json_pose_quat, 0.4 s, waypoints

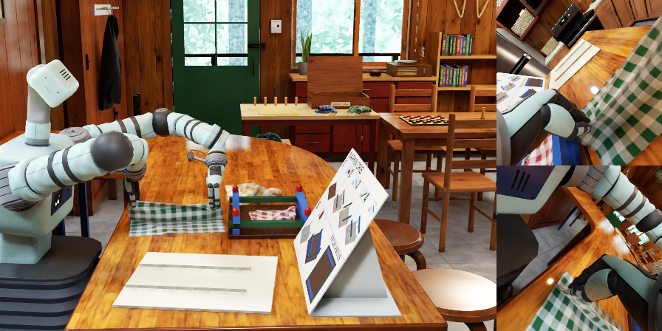R 313 37 1074, 0 0 -100, -13 99 0, 0, tips 10 36 104, 18 39 104, 3 39 106. L 542 75 1060, 0 0 -100, -13 99 0, 0, tips 12 -31 105, 18 -39 105, 3 -39 105. Base. Camera 695 -1695 1626, -3 97 -24, 100 3 0
{"right": {"position": [0.313, 0.037, 1.074], "rotation": [0.001, 0.065, -0.998, -0.001], "gripper": 0.000, "thumb": [0.010, 0.036, 0.104], "index": [0.018, 0.039, 0.104], "middle": [0.003, 0.039, 0.106]}, "left": {"position": [0.542, 0.075, 1.060], "rotation": [0.001, 0.065, -0.998, -0.001], "gripper": 0.000, "thumb": [0.012, -0.031, 0.105], "index": [0.018, -0.039, 0.105], "middle": [0.003, -0.039, 0.105]}, "base": [0.000, 0.000, 0.000]}

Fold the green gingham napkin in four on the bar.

{"right": {"position": [0.316, 0.016, 1.055], "rotation": [0.000, 0.068, -0.998, 0.000], "thumb": [0.016, 0.063, 0.090], "index": [0.015, 0.021, 0.095], "middle": [0.004, 0.028, 0.099]}, "left": {"position": [0.545, 0.059, 1.044], "rotation": [-0.001, 0.065, -0.998, -0.001], "thumb": [0.016, -0.061, 0.089], "index": [0.015, -0.022, 0.095], "middle": [0.004, -0.029, 0.100]}}
